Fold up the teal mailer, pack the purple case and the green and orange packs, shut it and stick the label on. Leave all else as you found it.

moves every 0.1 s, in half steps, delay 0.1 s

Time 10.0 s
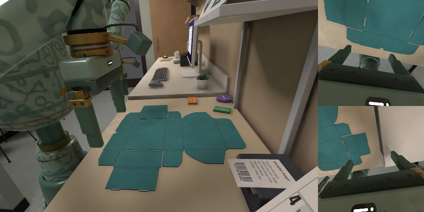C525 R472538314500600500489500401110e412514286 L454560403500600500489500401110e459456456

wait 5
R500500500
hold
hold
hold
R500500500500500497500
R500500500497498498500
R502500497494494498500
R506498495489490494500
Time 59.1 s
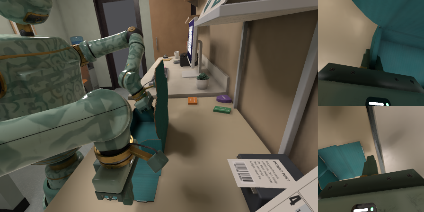C525 R475585306500600500486500401000e414524267 L491589404547588494486501401009e469500466

hold
R500502500
R500502500
hold
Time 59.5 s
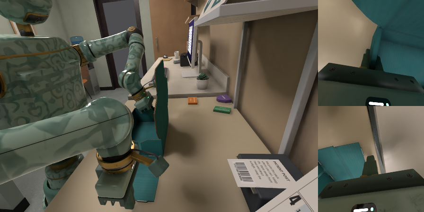C525 R475587306500600500486500401000e414525267 L491589404547588494486501401009e469500466

hold
R502514504
R504524508
R501524508
R501516506498500499500
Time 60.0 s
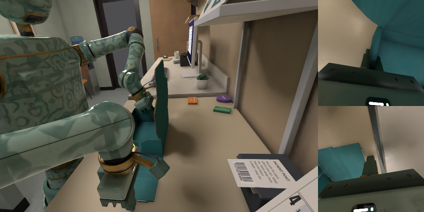C525 R475589307500600500486500401000e415526267 L491589404547588494486501401009e469500466

hold
R500504500
hold
hold
R503502510
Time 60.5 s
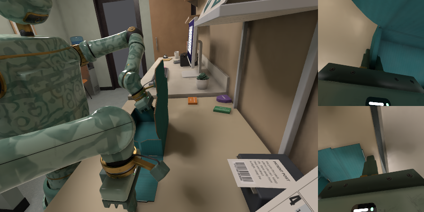C525 R475591307500600499486500401000e415527268 L491589404547588494486501401009e469500466

R504500518
R504494518504500498500
R502486511509500494500
R502480511518500489500
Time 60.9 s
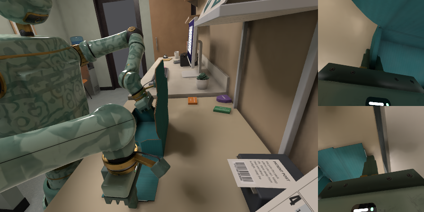C525 R475591309501600501486501401000e416527268 L491589404547588494486501401009e469500467

R500478513525500484500
R501478516530500480500
R501478518530500480500
R502478524530502480500
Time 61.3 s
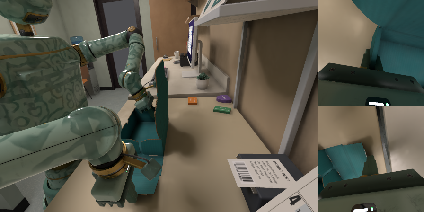C525 R476586310513598517486519403000e408527264 L491589404547588494486501401009e469500467

R503476530529502482500
R504476538527502485500
R504478544522502487500
R504488531
